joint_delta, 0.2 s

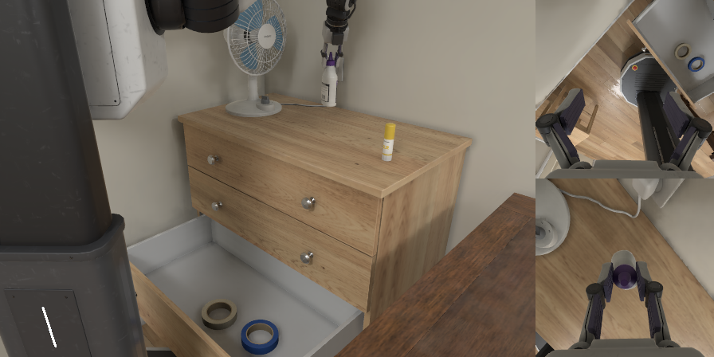R joints 118 31 59 1 -34 -38, 726 -532 1048, 43 4 -90, 12 -99 1, 29. L joints 144 0 126 0 -18 0, 448 247 1049, 0 0 -100, 0 -100 0, 96. Torso joints 759. Camera -649 -374 1274, 90 4 -43, 3 -100 -2

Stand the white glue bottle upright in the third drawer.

R559507618470557495471 L500501501498501501500
